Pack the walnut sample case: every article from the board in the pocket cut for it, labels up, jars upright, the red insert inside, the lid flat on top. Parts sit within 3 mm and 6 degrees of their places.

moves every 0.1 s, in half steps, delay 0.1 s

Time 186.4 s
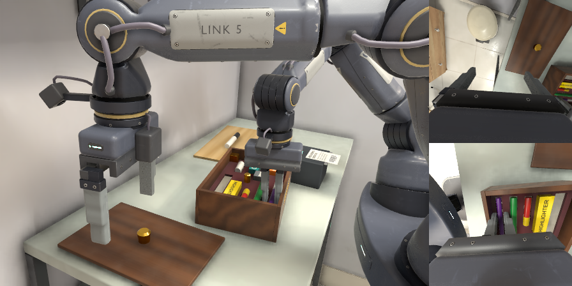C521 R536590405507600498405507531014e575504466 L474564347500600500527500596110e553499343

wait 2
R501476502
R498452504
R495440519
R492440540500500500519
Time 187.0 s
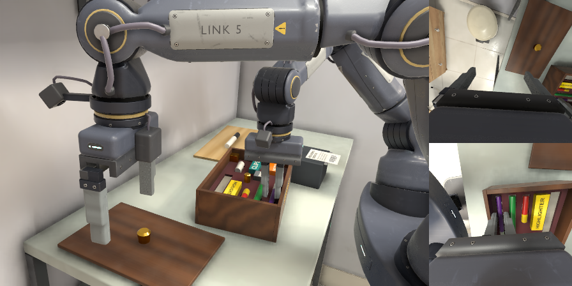C521 R535584405506600498405507531014e578501467 L474564347500600500527500596110e553499343

R491456569
R488476594499502503500
R488490606
R489496608501500502500
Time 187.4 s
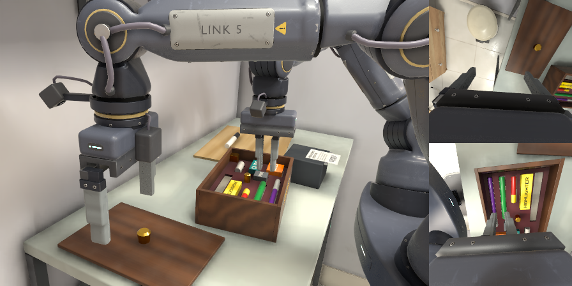C521 R533576422505600497405506532032e585498478 L474564347500600500527500596110e553499343

R488498606501500502500e530500552
R488500606e528502549
R488500606501502502500e528502541
R488498606e528504537
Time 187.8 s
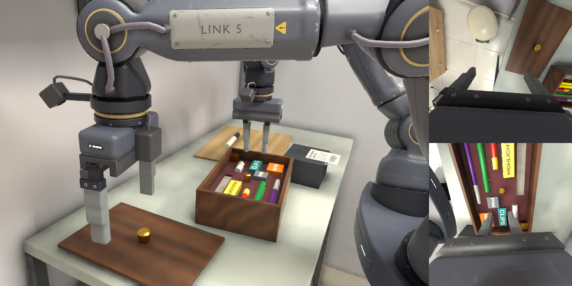C521 R530576445505600498405505532033e592498488 L474564347500600500527500596110e553499343

R489498603502500503500e524506535
R489498603
R486500607
R487500609501502502500
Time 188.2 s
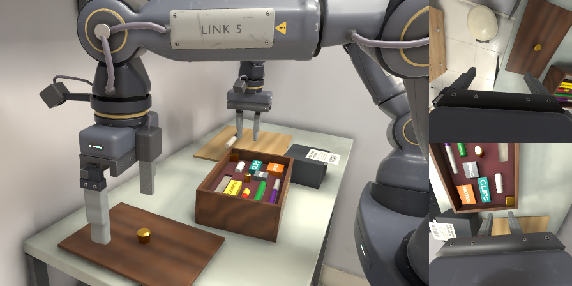C521 R527575468503600498405503532033e597499495 L475564347500600500527500596110e553499343

R488502606
R488502606
R488508602501500502500
R487514604502502503500
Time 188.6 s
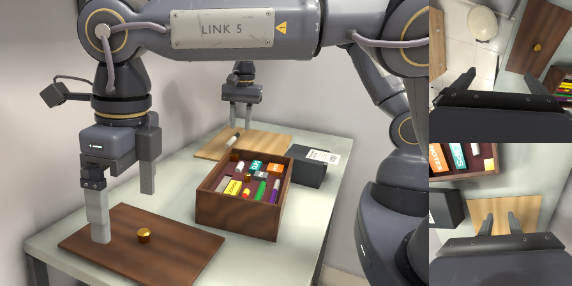C521 R524576491502600498406503533033e599502501 L474564347500600500527500596110e553499343

R488522602
R491530595
R494542577501500502500
R494550558
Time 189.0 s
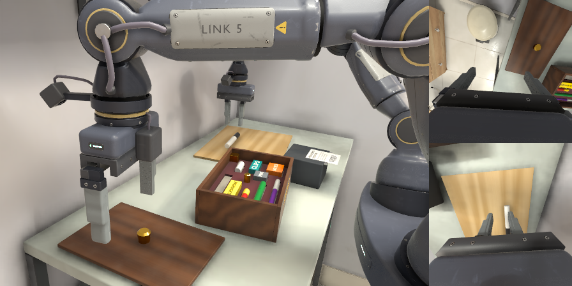C521 R521582513501600499406501534033e597509507 L474564347500600500527500596110e553499343

R496544531
R500532512502502503500
R503516501
hold
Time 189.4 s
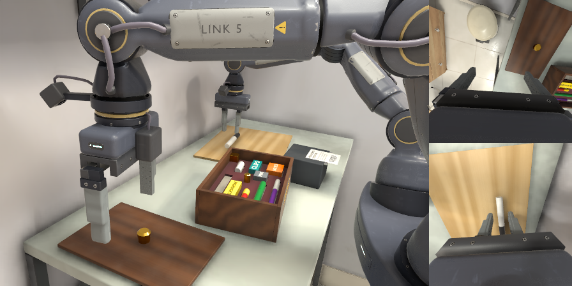C521 R520591519500600499406500534033e596512509 L474564347500600500527500596110e553499343

hold
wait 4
R501498497
hold
hold
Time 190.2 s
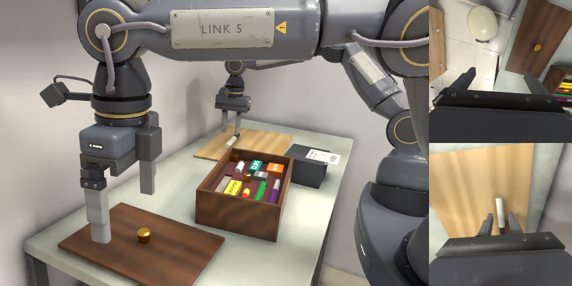C521 R520591519499600500406499534033e596512509 L475564347500600500527500596110e553499343

hold
R502520499
R502542499501500497500
R502544499e488524512
R501534497500500500482
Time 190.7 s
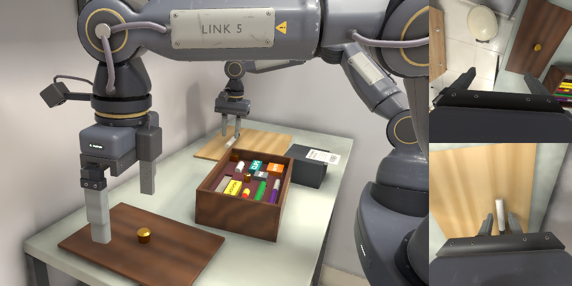C521 R520597518501600500406501534033e594515510 L475564347500600500527500596110e553499343

R502518499
R503508501
hold
R502500499
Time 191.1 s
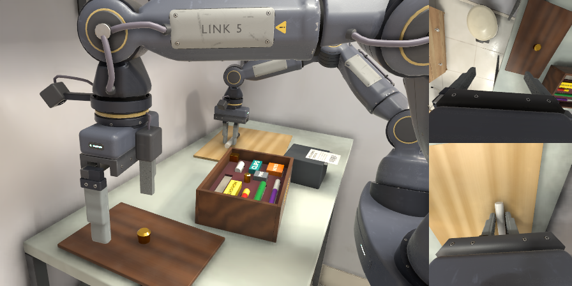C521 R520601518500600500406500534018e594516511 L475564347500600500527500596110e553499343

hold
hold
R502476499
R502452499
R502438499500510500500
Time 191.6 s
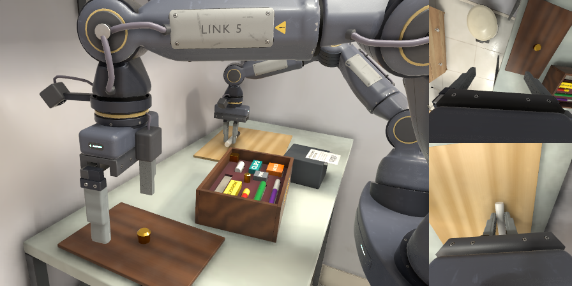C521 R520596518500600500406500534018e595514510 L474564347500600500527500596110e553499343

R502442496500522500500
R501448490501530502500
R500456486503534501500
R499462479500536500500
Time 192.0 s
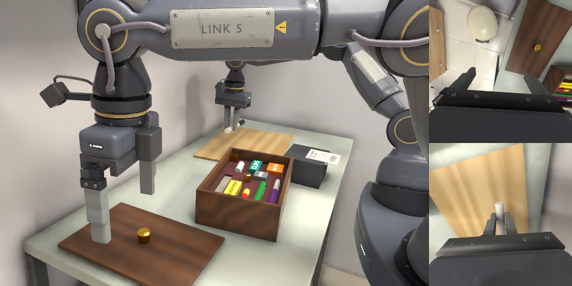C521 R520585516500600501415500553018e596509506 L475564347500600500527500596110e553499343

R499468475500536500500
R499472468500536500500
R500476465500536500500
R500478462500538500500
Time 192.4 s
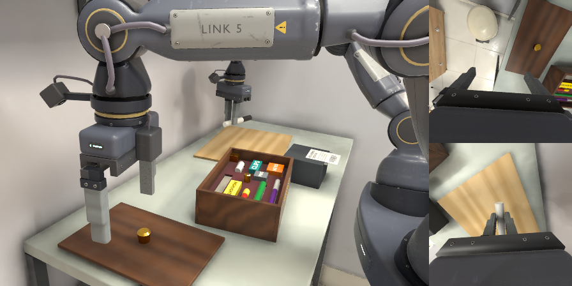C521 R519579510500600501433499574018e596505502 L475564347500600500527500596110e553499343

R499482461500538500500
R498486459501536502500
R498488459501536502500
R500490458500536500500
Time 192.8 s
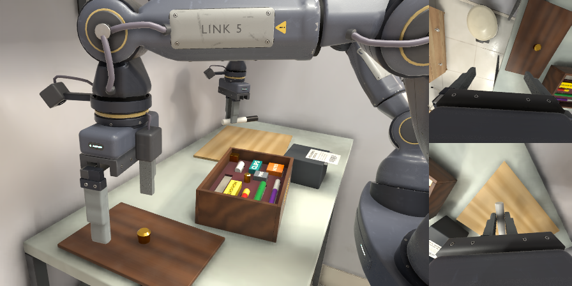C521 R519576501499600501456499590018e596502498 L475564347500600500527500596110e553499343

R498490459498536501500
R498492459501536502500
R498494459501536502500
R499494456500536500500
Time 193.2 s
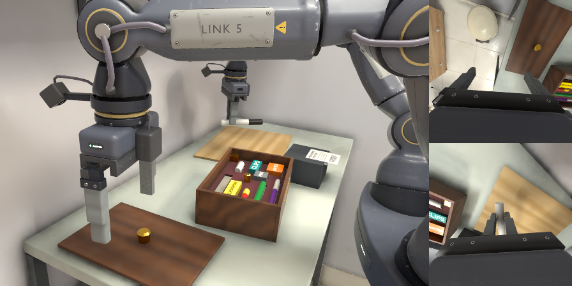C521 R518574492499600502483498599018e595499494 L474564347500600500527500596110e553499343

R500496458498536501500
R500496458499536503500e494496487
R498496459501538502500e492498486
R498498459500536500500
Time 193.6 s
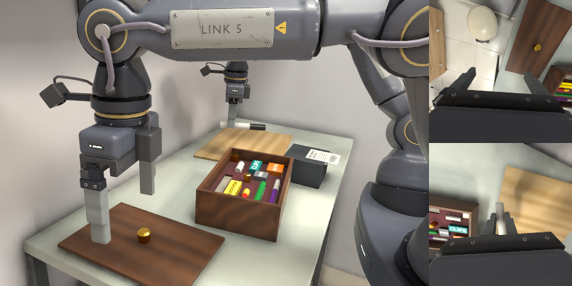C521 R517574483498600502511498599018e594498490 L475564347500600500527500596110e553499343

R500500458498536501500
R498498459499536503500
R498496459501536502500
R500498458500536500500
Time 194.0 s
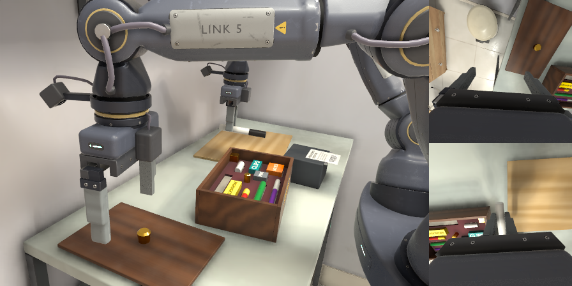C521 R517574474498600503538498593018e593496486 L474564347500600500527500596110e553499343

R500500458498536501500
R499500456499538503500
R498498459499538503500
R498498459499536503500
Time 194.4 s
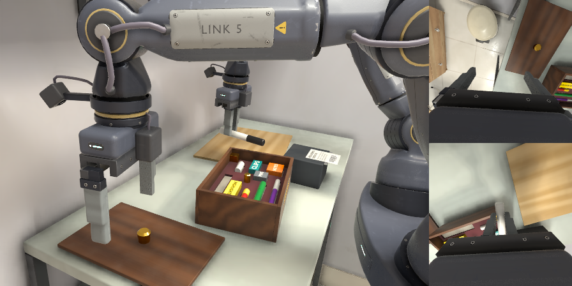C521 R516574464498600503562499579018e591495481 L474564347500600500527500596110e553499343

R498498459499536503500
R498498459501536502500
R500498458500536500500
R500498458498538501500
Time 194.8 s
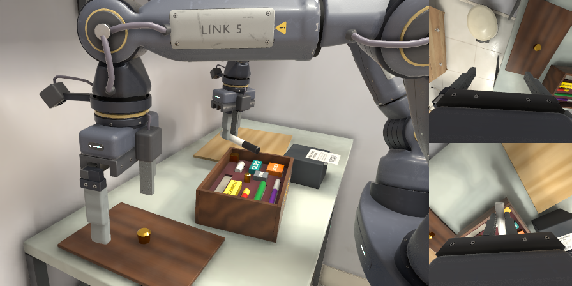C521 R515574455498600504581500558018e589494475 L474564347500600500527500596110e553499343

R498498459499536503500
R498500459499536503500
R498500459499536503500
R499500461499536503500
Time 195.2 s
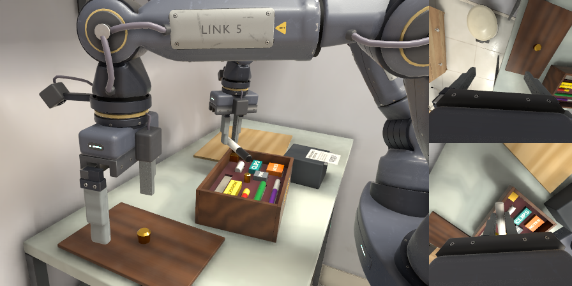C521 R514574446497600504594502534018e587494469 L474564347500600500527500596110e553499343

R500500458499536503500
R500502458499536503500
R499504461499536503500e486506478
R497506462499536503500
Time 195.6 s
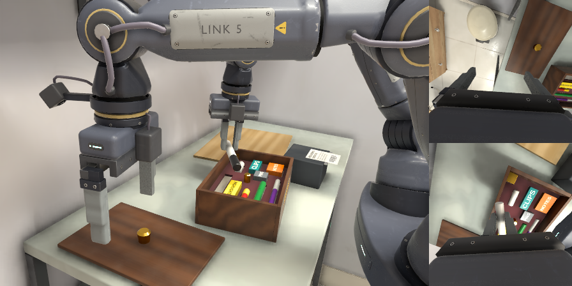C521 R514575437496600505600503507018e585494463 L474564347500600500527500596110e553499343

R497508462499538503500
R500514465499536503500
R499520472498534504500
R499532484498530501500
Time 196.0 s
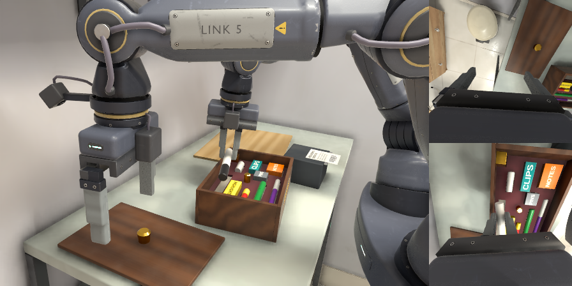C521 R513578429496600505598505479018e583495457 L474564347500600500527500596110e553499343

R501540497498520501500
R501528502498510501500
hold
hold
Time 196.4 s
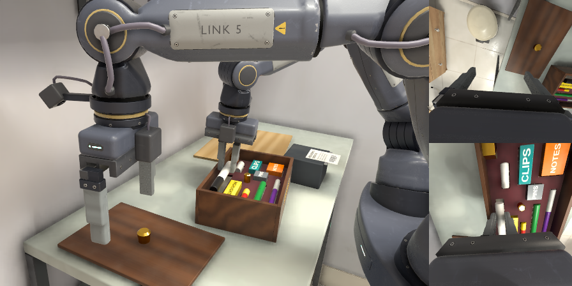C521 R513584429496600505595505470018e581496456 L474564347500600500527500596110e553499343

hold
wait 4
R502512503
R502524503
R502518503
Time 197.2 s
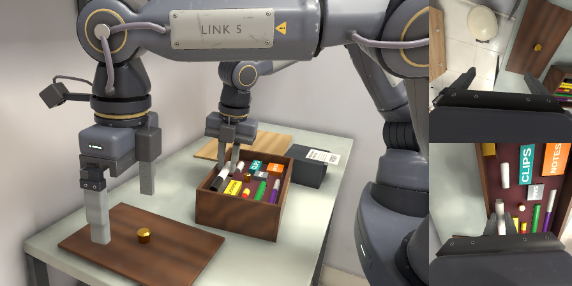C521 R513586429496600505595505470018e581497456 L474564347500600500527500596110e553499343

R503504501
hold
hold
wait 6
R501504502500502500500
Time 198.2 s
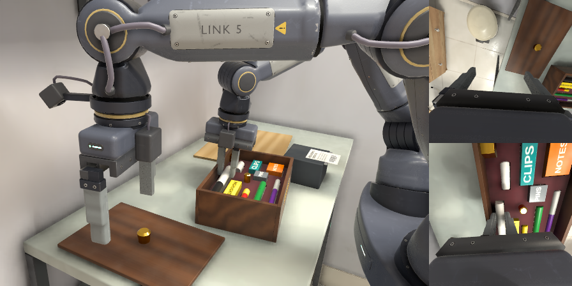C521 R513587429496600505595505470018e580497456 L474564347500600500527500596110e553499343

R501508502
R502506499
R502502496
R501502497498500501500
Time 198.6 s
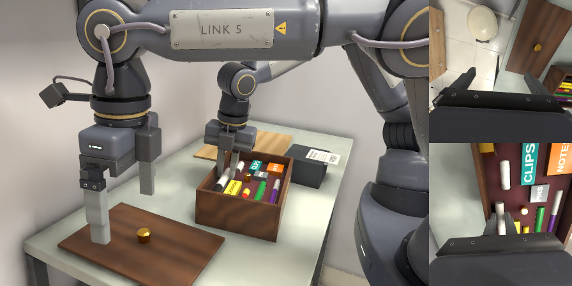C521 R512589428496600505595505469018e580498455 L474564347500600500527500596110e553499343

R501504502497500502500
R504504502497500502500
R503504501497500502500
hold
